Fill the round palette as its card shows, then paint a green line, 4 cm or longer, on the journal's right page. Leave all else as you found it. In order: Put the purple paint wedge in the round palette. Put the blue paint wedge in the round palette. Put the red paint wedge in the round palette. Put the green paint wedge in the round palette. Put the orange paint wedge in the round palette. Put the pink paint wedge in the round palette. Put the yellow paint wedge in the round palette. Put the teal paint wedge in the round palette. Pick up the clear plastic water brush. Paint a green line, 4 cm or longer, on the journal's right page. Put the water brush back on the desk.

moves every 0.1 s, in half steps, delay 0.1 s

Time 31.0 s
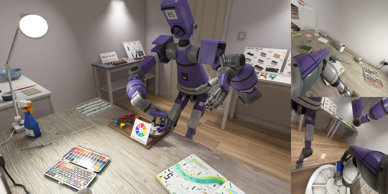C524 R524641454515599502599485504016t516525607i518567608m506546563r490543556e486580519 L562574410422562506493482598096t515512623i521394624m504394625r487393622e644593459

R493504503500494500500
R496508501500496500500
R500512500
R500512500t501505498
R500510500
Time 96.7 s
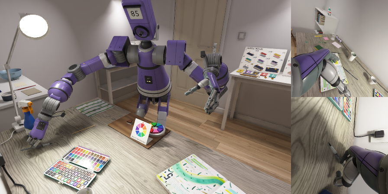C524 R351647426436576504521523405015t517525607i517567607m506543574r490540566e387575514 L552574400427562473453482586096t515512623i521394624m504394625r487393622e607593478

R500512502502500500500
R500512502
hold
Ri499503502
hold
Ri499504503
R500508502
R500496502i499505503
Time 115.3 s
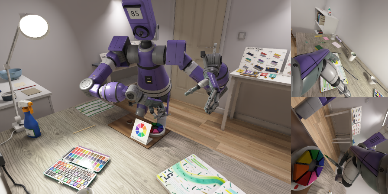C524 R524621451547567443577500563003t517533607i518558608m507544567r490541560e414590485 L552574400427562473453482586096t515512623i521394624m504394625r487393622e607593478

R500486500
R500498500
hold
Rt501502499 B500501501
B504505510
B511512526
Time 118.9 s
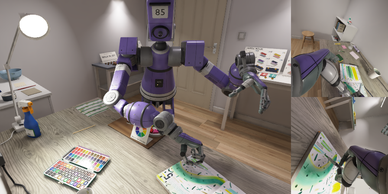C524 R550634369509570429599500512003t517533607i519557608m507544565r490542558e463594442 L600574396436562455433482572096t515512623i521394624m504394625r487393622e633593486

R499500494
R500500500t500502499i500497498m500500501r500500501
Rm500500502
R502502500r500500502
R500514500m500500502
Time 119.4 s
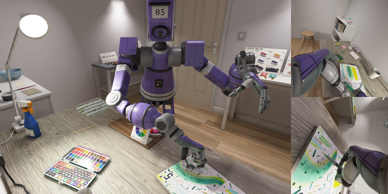C524 R550635368507570429600500509003t517533607i518558608m507544566r490542559e464595442 L600574397436562455433482572096t515512623i521394624m504394625r487393622e633593486

R500526498
R505526497
R509518496
R511510494
R514504490
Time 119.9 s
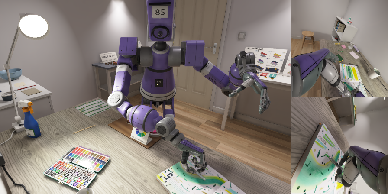C524 R551640366507570429600500509003t517533607i518558608m507544567r490542560e467595442 L600574397436562455433482572096t515512623i521394624m504394625r487393622e633593486

R516500489
R517498487
R517500487
R516500489
R516500489
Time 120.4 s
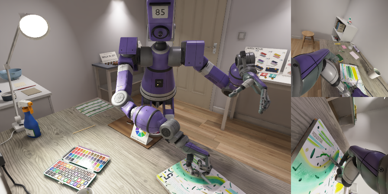C524 R556640363507570429600500509003t517533607i518558608m507544567r490542560e473593440 L600574397436562455433482572096t515512623i521394624m504394625r487393622e633593486

R516500489
R516500489
R516500489
R516500489
R516500489
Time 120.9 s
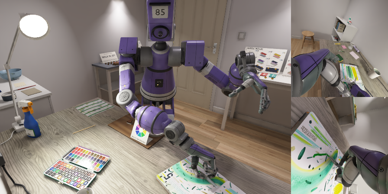C524 R560640360507570429600500509003t517533607i518558608m507544567r490542560e480591439 L600574397436562455433482572096t515512623i521394624m504394625r487393622e633593486

R516498489e522482492
R514490489e517478487
R507470493e497476485
R498448500e476478485
R488430508
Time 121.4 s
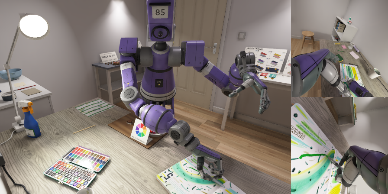C524 R563635358507570428600500509003t517533607i518558608m507544567r490542560e481585435 L600574396436562455433482572096t515512623i521394624m504394625r487393622e633594486

R481426513
R482434511
R486452508
R493474503
hold
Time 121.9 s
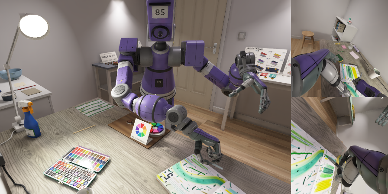C524 R559619360507570429600500509003t517533607i518558608m507544567r490542560e472582433 L600574397436562455433482572096t515512623i521394624m504394625r487393622e633594486

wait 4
R500502502
hold
R500500500
hold
hold
B499498496
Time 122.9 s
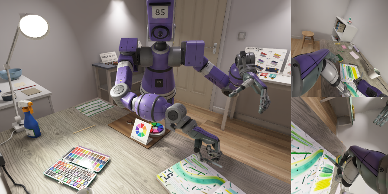C524 R559619360507570429600500509003t517533607i518558608m507544567r490542560e472582433 L600574397436562455433482572096t515512623i521394624m504394625r487393622e633594486

B495492485
B490484470
B486477457
B484473449
B483471446
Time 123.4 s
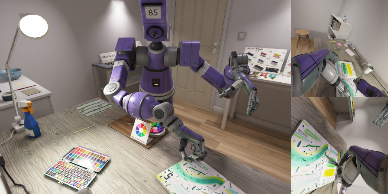C524 R535619363499570428600500499003t517533607i518558608m507544567r490542560e453582447 L580574394432562462440482578096t515512623i521394624m504394625r487393622e619593479

B484473450
B487478458
B491485471
B496493485
hold
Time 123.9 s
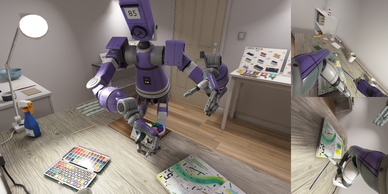C524 R499619371488570429599500483003t517533607i518558608m507544567r490542560e433582464 L548573395427562473453483587096t515512623i521394624m504394625r487393622e603593473

hold
hold
hold
hold
hold
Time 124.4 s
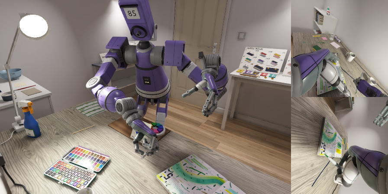C524 R499619371488570429599500483003t517533607i518558608m507544567r490542560e434582463 L548574395427562473453482587096t515512623i521394624m504394625r487393622e603593473

hold
R482496511502502500500
R461492521502506498500
R437490533504510499500
R421486540506512499500
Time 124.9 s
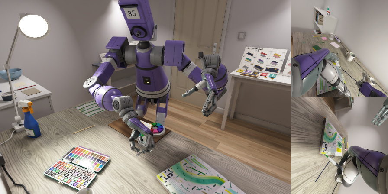C524 R492618375486571431598500479003t517533607i518558608m507544567r490542560e426583467 L548574395427562473453482587096t515512623i521394624m504394625r487393622e603594473

R409484548506514499500
R405484551507514497500
R403486551507516497500t500503498
R405492549509518498500t500504498
R405502549511522496500i501496498m500500499r500500499
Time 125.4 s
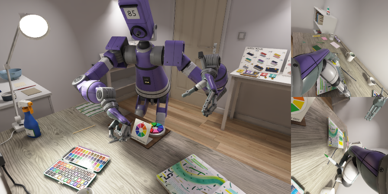C524 R463614390477576439593499463003t517533607i518558608m507544567r490542560e406583481 L548574395426562473453482587096t515512623i521394624m504394625r487393622e603594473

R405510549511526494500
R405516549510528492500m500500498r500500498e447496563
R405518549510528492500e451492564
R405518547512530492500e457490565
R407518547512530492500t499503499i500497499r500500501
